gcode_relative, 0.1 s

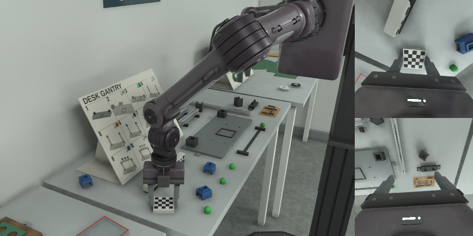R 367 -389 950, 0 0 -100, 0 -100 0, 110. L 324 465 798, 0 0 -100, -88 -47 0, 57. Base. Camera -75 1174 1399, 42 -82 -39, -89 -46 2

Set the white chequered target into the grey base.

T2 G91 G1 X0.4 Y-0.9 Z3.9 A0.0 B0.0 C0.0 S47.1
